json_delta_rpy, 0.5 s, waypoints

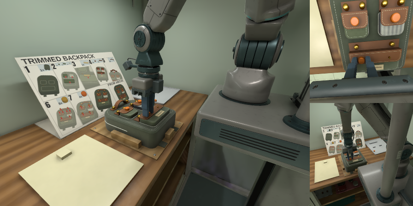R 328 231 106, 0 0 -100, 2 -100 0, 21. Base. Camera 94 587 324, 46 -79 -40, -86 -51 3

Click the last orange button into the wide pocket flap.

{"arm": {"position": {"x": 3.3, "y": -6.5, "z": 20.0}, "rotation": {"roll": 0.0, "pitch": 0.0, "yaw": -1.3}, "grip": 0.24}, "base": {"forward": 0.0, "left": 0.1, "turn_left": 0.0}}
